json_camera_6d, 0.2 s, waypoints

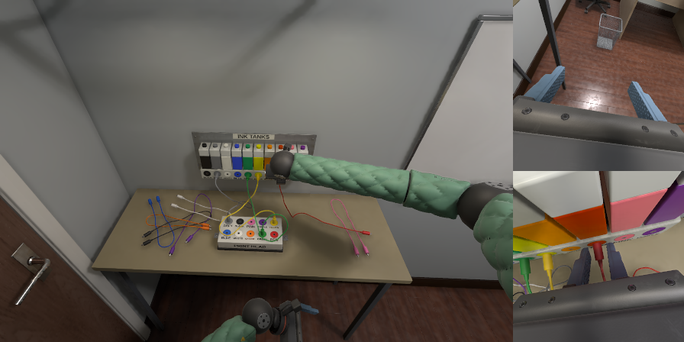R 92 23 976, 3 21 98, 100 2 -4, 26. L 183 491 749, 87 40 30, -4 65 -76, 99. Base. Camera 1673, 0 -76 -65
{"right": {"position": [0.092, 0.023, 0.976], "rotation": [0.032, -0.978, 0.208, 0.999, 0.025, -0.038], "gripper": 0.026}, "left": {"position": [0.183, 0.491, 0.749], "rotation": [0.500, -0.642, -0.581, -0.044, 0.651, -0.758], "gripper": 0.099}, "base": [0.000, 0.000, 0.000]}

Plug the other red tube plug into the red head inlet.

{"right": {"position": [0.092, 0.024, 0.967], "rotation": [0.033, -0.978, 0.208, 0.999, 0.025, -0.040], "gripper": 0.026}, "left": {"position": [0.183, 0.491, 0.749], "rotation": [0.499, -0.642, -0.581, -0.044, 0.651, -0.758], "gripper": 0.099}, "base": [0.000, 0.000, 0.000]}
